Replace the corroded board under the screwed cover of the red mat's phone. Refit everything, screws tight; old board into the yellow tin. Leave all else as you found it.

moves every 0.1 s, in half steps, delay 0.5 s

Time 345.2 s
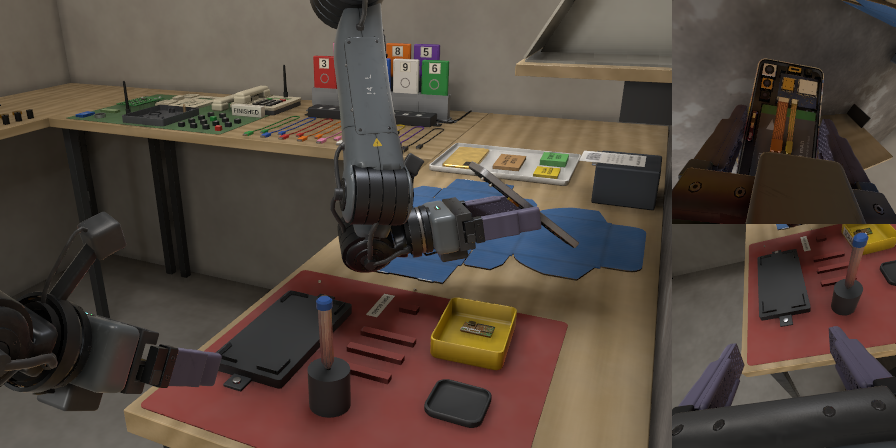C521 R457580376536557574590501456090e373504347 L560574447599485504498514599076e502503473

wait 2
L499496501499500504500
L497494500500500508500
L500500500500500511500
L496508499499500516500
L492516500499500521500
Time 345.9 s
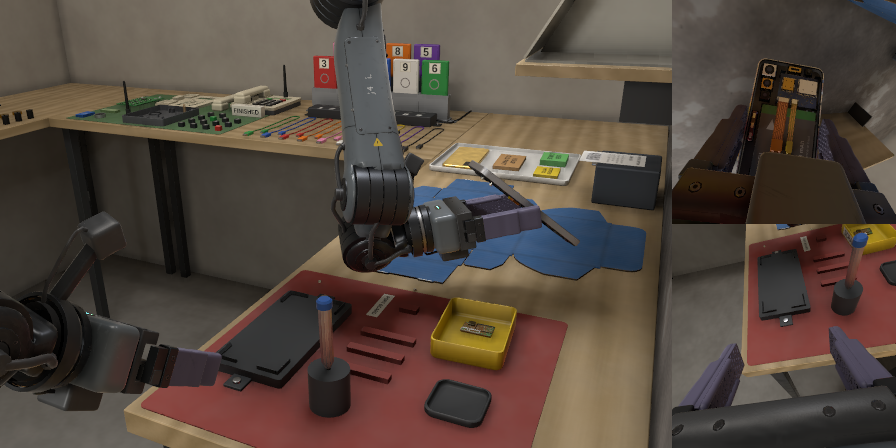C521 R457580376536557574590501456090e373504347 L560573447599484504498513599076e502503473

L492522500497500525500
L492526500497500528500
L490528499500500531500
L487520499503500531500
L486512500503500531500
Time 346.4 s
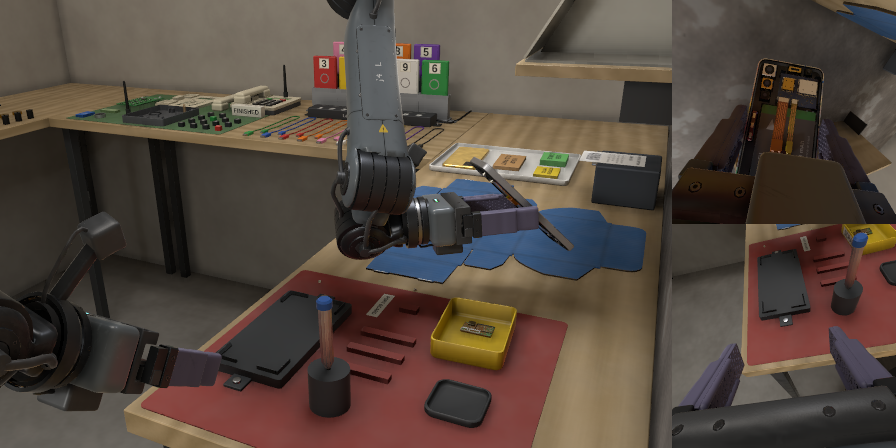C521 R457580376536557574590501456090e373504347 L559574447600495504496513599076e507500476

L487504501503502531500
L486500503503502531500
L480498500503502531500
L473498499503502531500
L466496497504502530500
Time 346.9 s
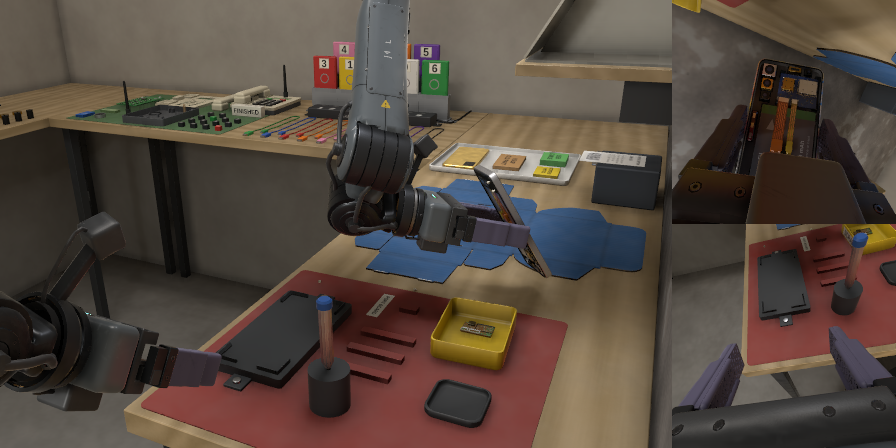C521 R457580376536557574590501456090e373504347 L556580447597524504493512599076e514495479

L462494496506504531500
L455492491504504533500
L449490491503504531500
L442490490501504530500
L438490489501504530500
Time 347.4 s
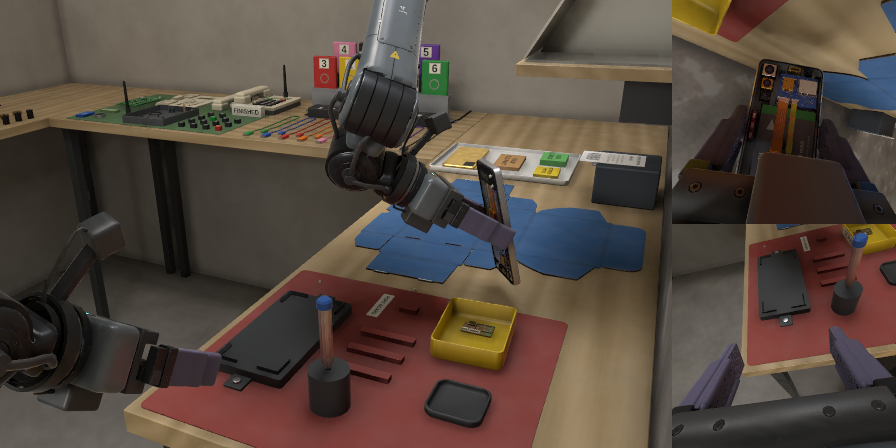C521 R457580376536557574590501456090e373504347 L550580447585552503492507599076e524486484

L434494484500504531500
L432498486500502531500e507490501
L429500486500500531500e503494497
L428500482499498533500
L426502480499494533500
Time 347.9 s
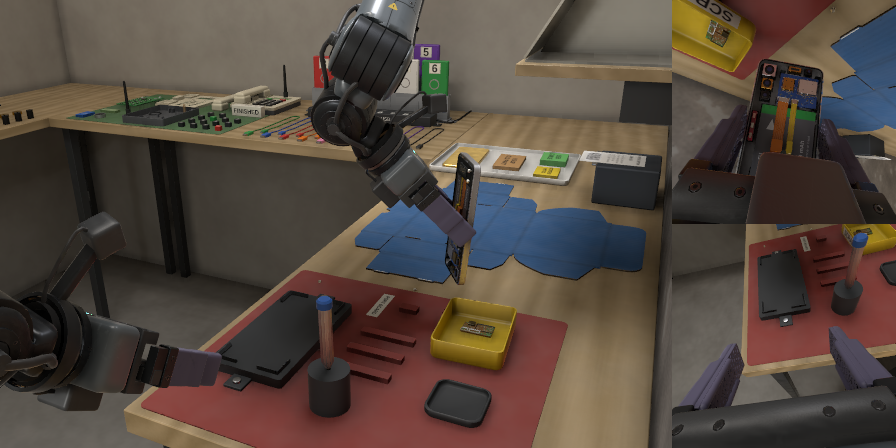C521 R457580376536557574590501456090e373504347 L535578444566575502495502600076e529480489

L426504480497488531500
L426506475494482531500
L429508475494476531500
L435510475493472530500
L438512472490468530500
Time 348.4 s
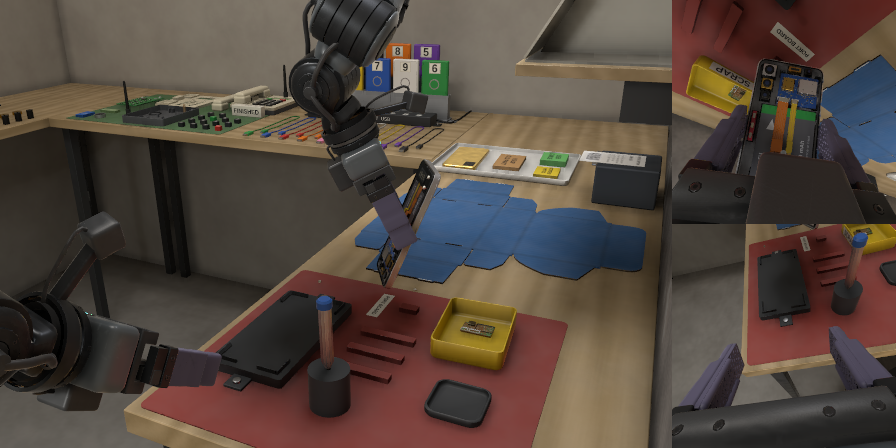C521 R457580376536557574590501456090e373504347 L515578440540592501495501600076e529478490

L442514470490464530500
L448514470489464528500
L453514470484462527500
L459516470482460527500
L465518473480460525500
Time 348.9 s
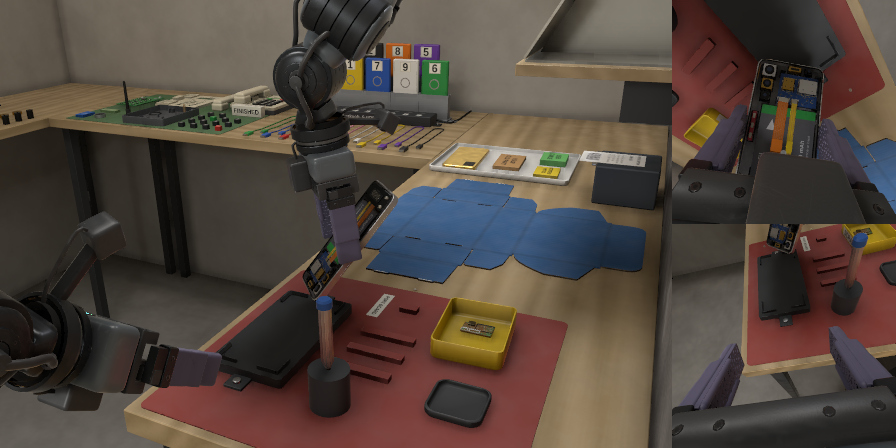C521 R457580376536557574590501456090e373504347 L496580433511599501473502596076e526484490

L470518473479462524500
L477518477477464523500
L484518482476466521500
L492518486475470517500
L497516489477474514500
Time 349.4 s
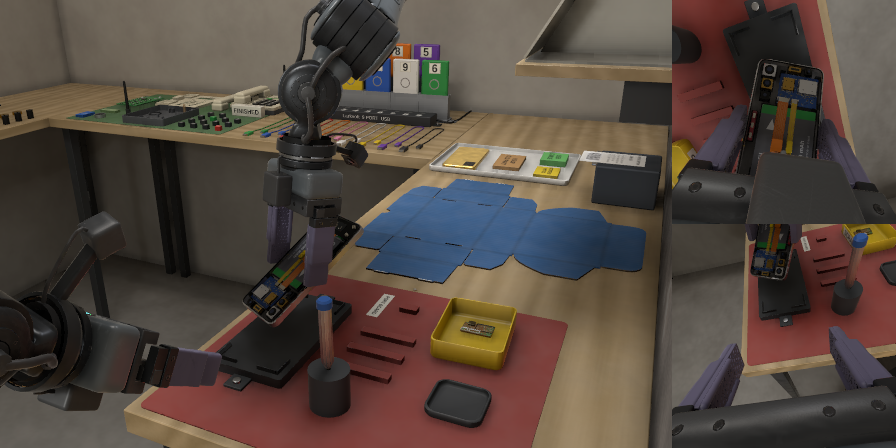C521 R457580376536557574590501456090e373504347 L482585425486598486439502579076e522491497

L501516493479480513500
L503516494479486510500
L504514499480490508500
L503510500483492508500
L504508501487496507500
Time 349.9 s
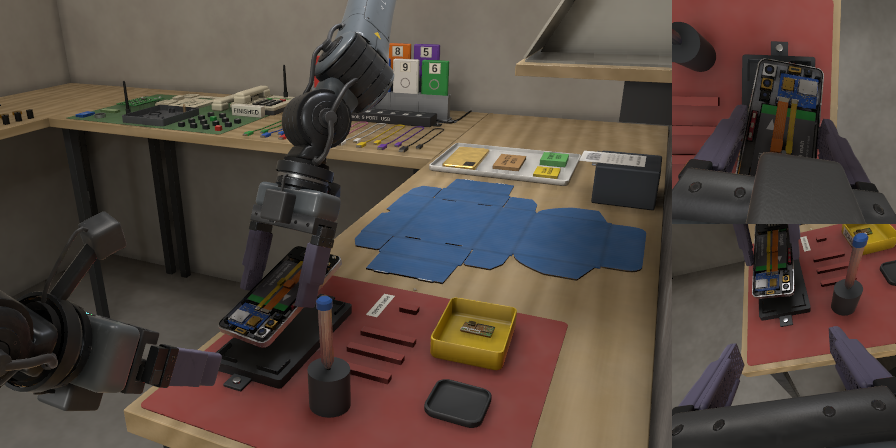C521 R457580376536557574590501456090e373504347 L478590419476589462418502558076e515498513

L501506499490498504500
L500508500494500503500
L499508501497500503500
L500506500
L500504500
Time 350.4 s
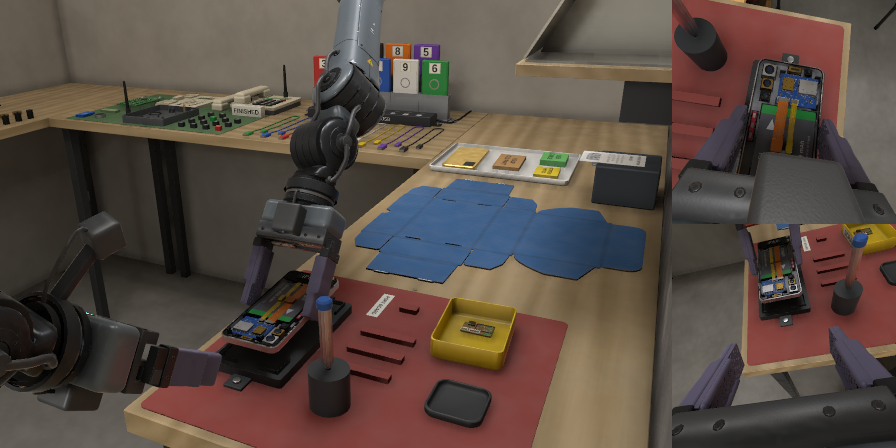C521 R457580376536557574590501456090e373504347 L478594418473577442411503545076e509501522

L499502499
hold
hold
hold
hold
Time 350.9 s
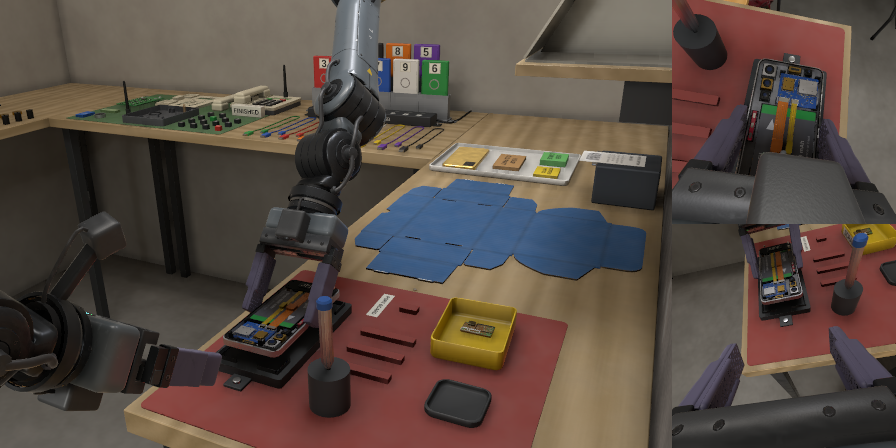C521 R457580376536557574590501456090e373504347 L478596418472574439410502545076e508502523

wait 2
L501502501
L501506501500500503500
L500508500
L501508499
L500506500
L501504501
L501504501
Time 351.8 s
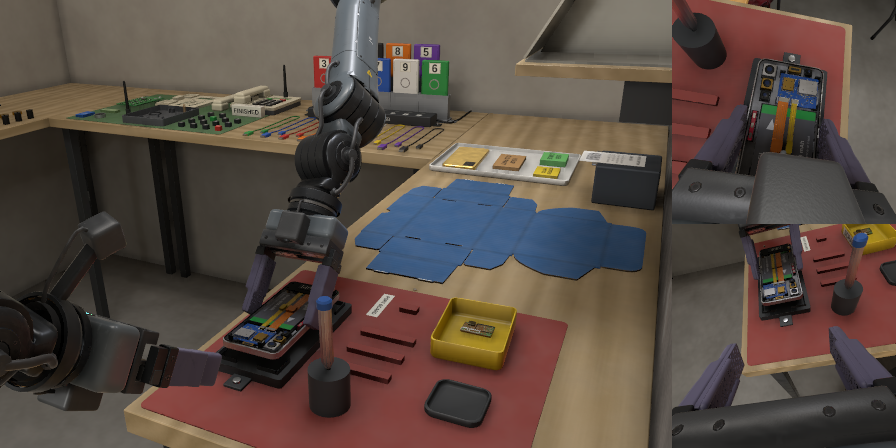C521 R457580376536557574590501456090e373504347 L478597418471574439411502545076e507502522

hold
hold
hold
L500500500500500500512
hold
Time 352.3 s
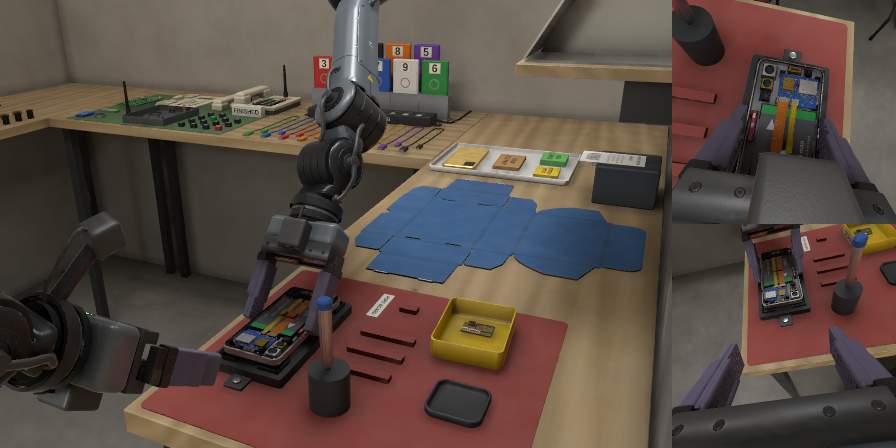C521 R457580376536557574590501456090e373504347 L478599418471573439411501545076e507503521

hold
hold
hold
hold
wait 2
L499486501
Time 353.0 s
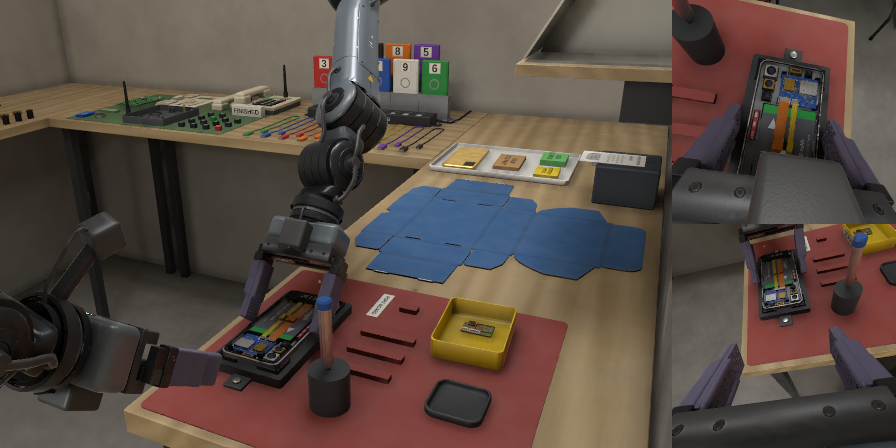C521 R457580376536557574590501456090e373504347 L479599418470573439411501545088e507503521

L499470501
L503464503503500500500
L503466506508500497500
L506470520523500489500
L508474531537500483500
L510478530535500484500
L507484521525500489500
L503494511513500493500
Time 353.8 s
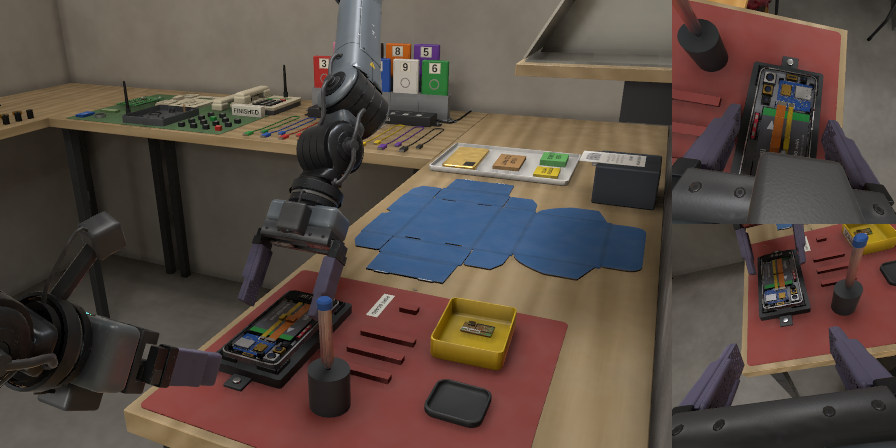C521 R457580376536557574590501456090e373504347 L479592418471574440411501545088e508501524

hold
L500500500
Le507496496
hold
hold
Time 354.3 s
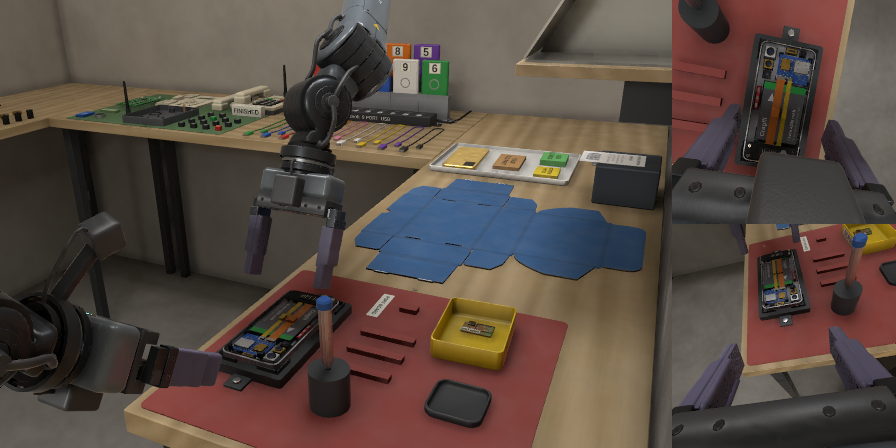C521 R457580376536557574590501456090e373504347 L480587425481590461410500545088e514497521

L499500501
hold
hold
hold
L506506520508500497460
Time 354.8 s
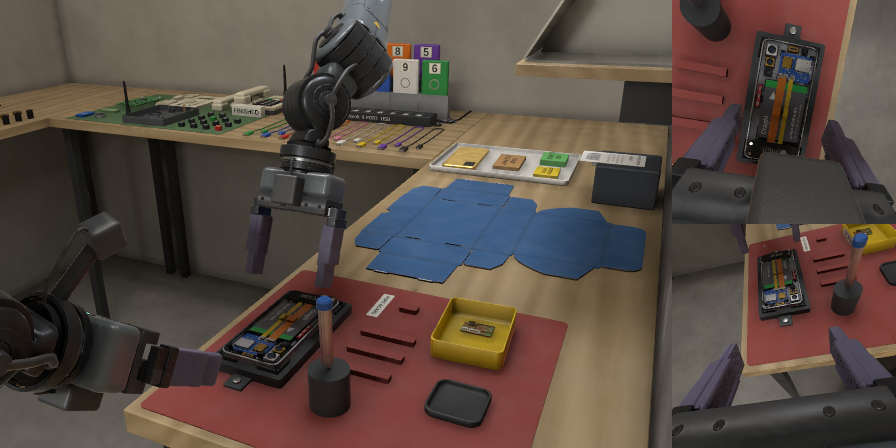C521 R457580376536557574590501456090e373504347 L481587425482591462410501545088e515497520

L511512545517500492460
L520520574527500487460
L527528598537500483500
L530530606540500480460
L527532598537500480460
L517536562524500487462e499504487
L506534523
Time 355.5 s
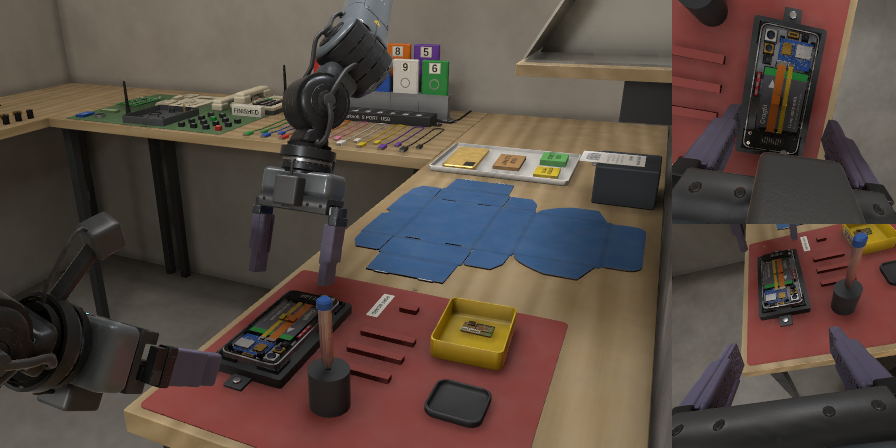C521 R457580376536557574590501456090e373504347 L482588430484593468411500545088e515496521

L501522504
hold
hold
hold
L500500500
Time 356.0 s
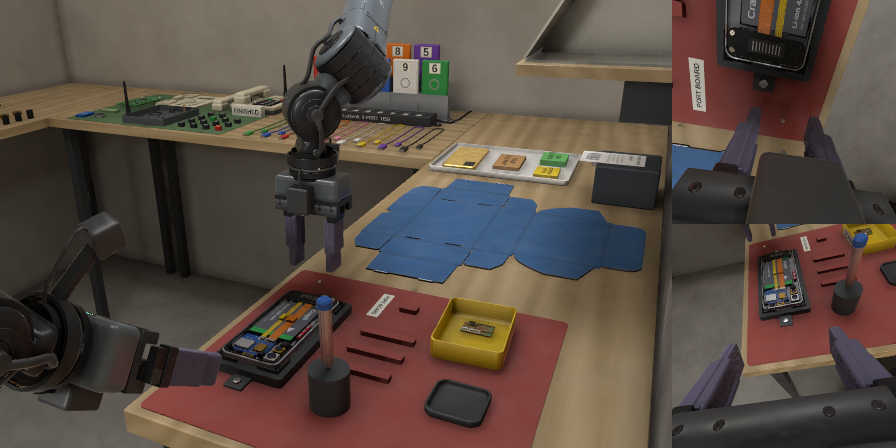C521 R457580376536557574590501456090e373504347 L488595454499600496411501545048e515496521

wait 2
L499512499501502501500
L497524497
L496524496
L497516500
L501508501
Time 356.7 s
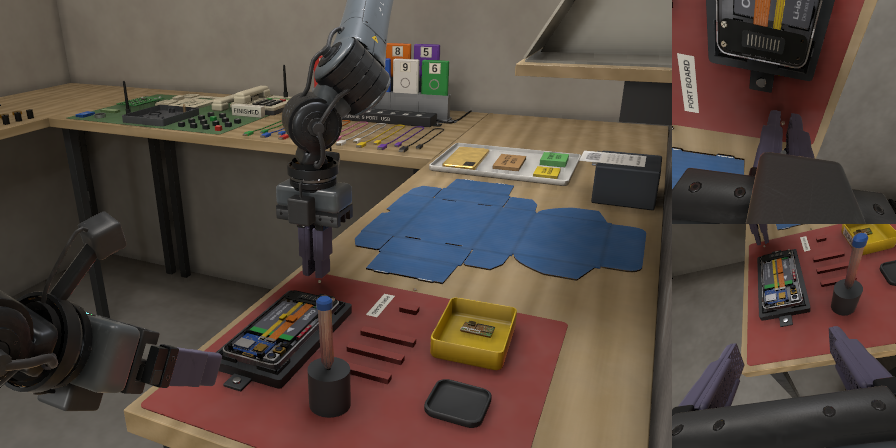C521 R457580376536557574590501456090e373504347 L488599455500600498411501545010e515496520

L500502500
hold
hold
L500500500500500500497
hold
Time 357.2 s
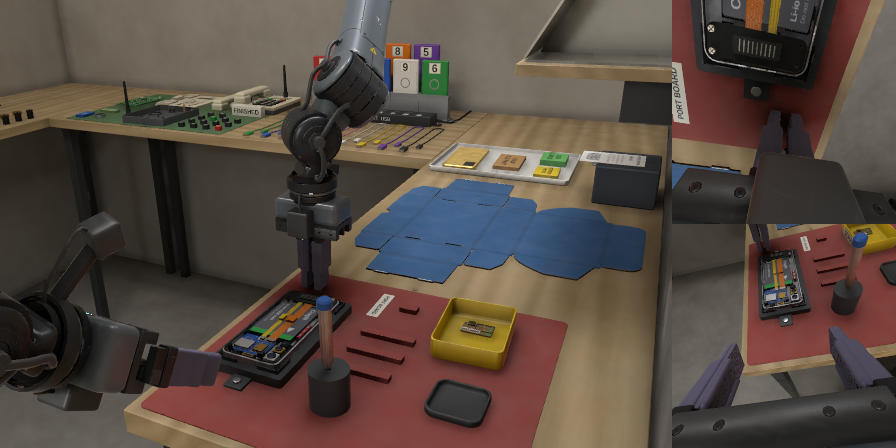C521 R457580376536557574590501456090e373504347 L488604454499600499411500545010e514498519

hold
hold
L500500500500500500497
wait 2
L500500500500500500506
hold
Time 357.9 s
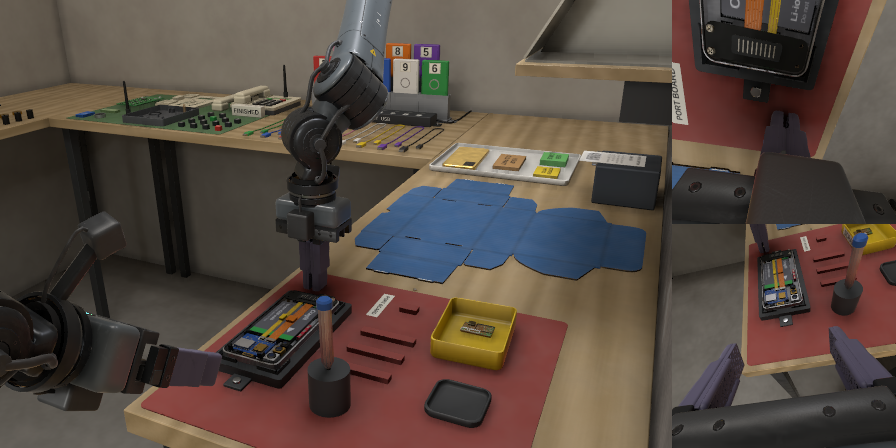C521 R457580376536557574590501456090e373504347 L488604454499600499411500545004e513498519

hold
hold
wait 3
L501490501
L501480501
L500476500
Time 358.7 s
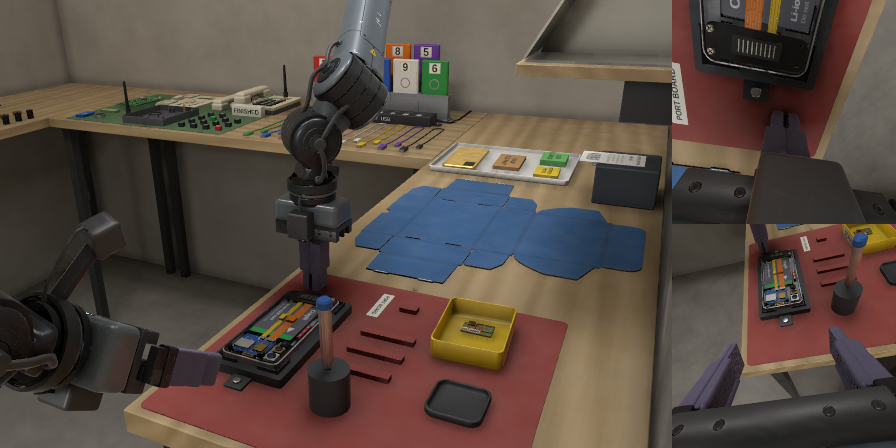C521 R457580376536557574590501456090e373504347 L488604454499600499411500545004e513498519

L499480499
L501488499
hold
L500500500
hold
hold
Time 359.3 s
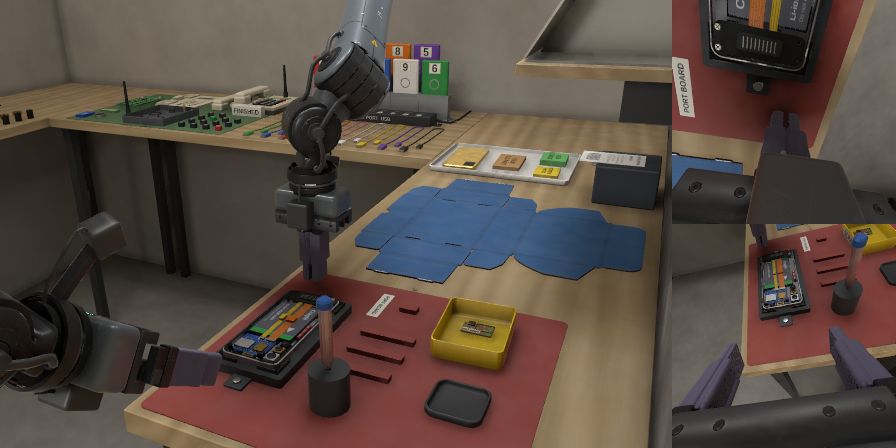C521 R457580376536557574590501456090e373504347 L488600455499600499411500545004e514497520

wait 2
L499484499
L496468493497500500500
L484468467484500507500
L470474439473500516500
L460484424466500517500e496500513
L460492421465498518500e493506510
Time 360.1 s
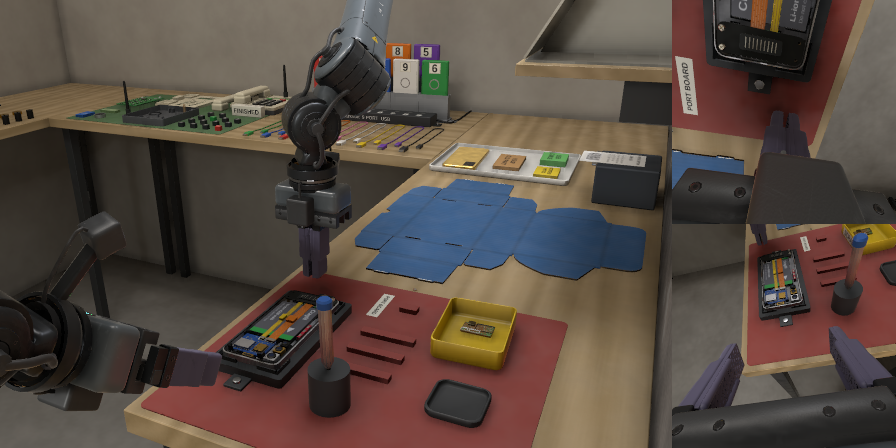C521 R457580376536557574590501456090e373504347 L488599455499600499411500545004e514497520

L470496439472498514500e492508508
L482498462480500508500
L490500482490500504500
hold
hold
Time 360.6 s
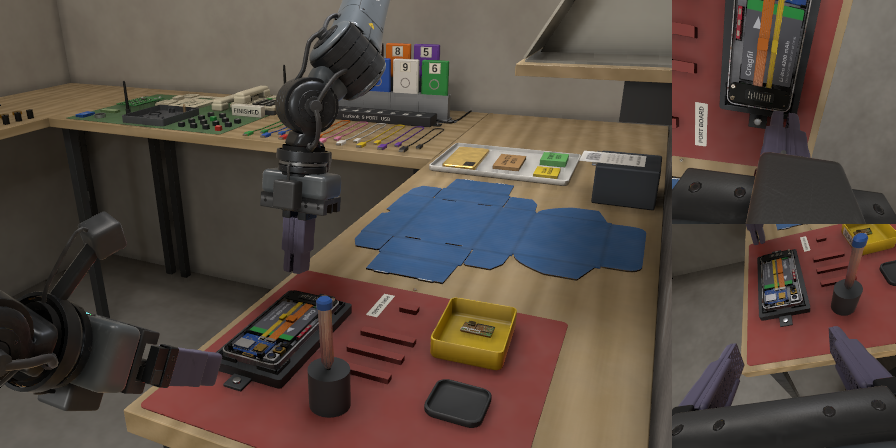C521 R457580376536557574590501456090e373504347 L481592441489597478411500545004e515496523

hold
hold
hold
hold
L500498500490500504500
L500498500480500511500
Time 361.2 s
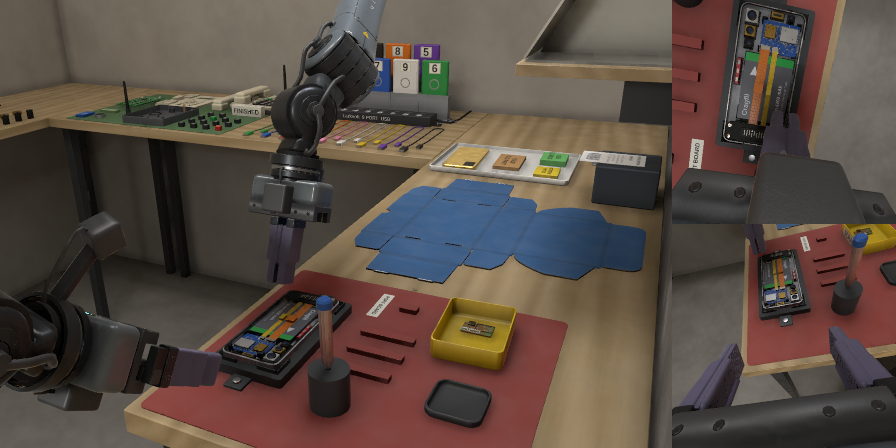C521 R457580376536557574590501456090e373504347 L477592433483593467411500545004e513497523

L500496506467500518500
L501492504453500524500
L503490503445498527500
L503492503441498528500
L503498506446500525500
L506506508459500518500
L504516504477500511500
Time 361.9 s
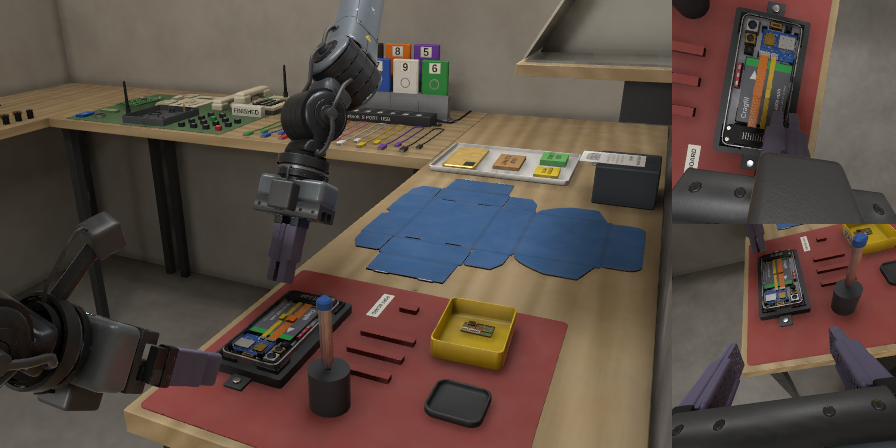C521 R457580376536557574590501456090e373504347 L477591433478588457411499545004e512496531

L499522501
L497516500
L499506501
hold
hold
